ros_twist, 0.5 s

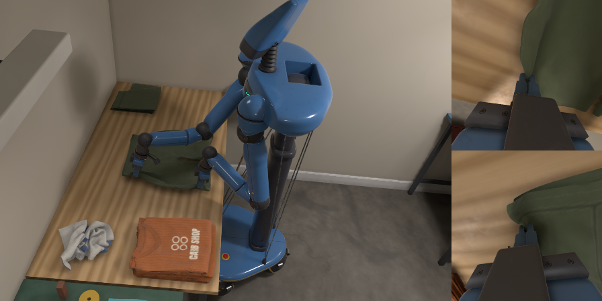R 608 67 33, 23 10 -97, -3 -99 -11, 4. L 274 107 37, 15 0 -99, 17 -98 2, 7. Base. Camera 234 1458 1479, -4 -75 -66, -99 -4 10

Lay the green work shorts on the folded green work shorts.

right_twist: {linear: {x: 0.003, y: -0.057, z: 0.032}, angular: {x: 0.34, y: -0.25, z: 0.17}}
right_gripper: {position: 0.006}
left_twist: {linear: {x: 0.002, y: -0.074, z: 0.035}, angular: {x: -0.03, y: -0.11, z: -0.09}}
left_gripper: {position: 0.005}
cmd_vel: {linear: {x: 0.000, y: 0.000}, angular: {z: 0.000}}
